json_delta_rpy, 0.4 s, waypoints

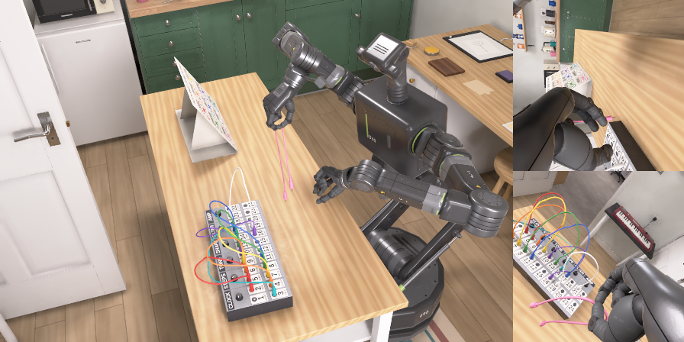R 493 -22 369, -1 0 -100, 100 -2 -1, 0, tips 18 40 107, 19 52 108, 6 45 62, -10 43 56, -22 42 51. L 445 117 179, 57 -32 -76, 49 87 0, 24, tips 15 -27 124, 24 -66 125, 6 -67 125, -10 -40 66, -22 -39 59. Base. Camera 1111 1047 1213, -34 -70 -63, -87 49 -6

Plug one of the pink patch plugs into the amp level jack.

{"right": {"position": {"x": -3.9, "y": 0.8, "z": -51.2}, "rotation": {"roll": 0.0, "pitch": -0.1, "yaw": 0.0}, "thumb": {"thumb_x": 2.3, "thumb_y": 21.1, "thumb_z": -15.6}, "index": {"index_x": 5.2, "index_y": -19.7, "index_z": -16.0}, "middle": {"middle_x": 0.0, "middle_y": 0.1, "middle_z": 0.0}, "ring": {"ring_x": -0.1, "ring_y": 0.2, "ring_z": -0.2}, "little": {"little_x": 0.6, "little_y": -0.6, "little_z": -0.3}}, "left": {"position": {"x": -1.5, "y": -60.5, "z": -31.6}, "rotation": {"roll": -0.9, "pitch": -2.4, "yaw": 5.1}, "grip": 0.25, "thumb": {"thumb_x": 0.1, "thumb_y": 0.4, "thumb_z": -0.1}, "index": {"index_x": -0.1, "index_y": -0.5, "index_z": 0.1}, "middle": {"middle_x": 0.1, "middle_y": -0.2, "middle_z": 0.0}, "ring": {"ring_x": 0.0, "ring_y": 0.1, "ring_z": 0.0}, "little": {"little_x": 0.9, "little_y": -0.1, "little_z": 0.4}}, "base": {"forward": 0.0, "left": -0.1, "turn_left": 0.0}}
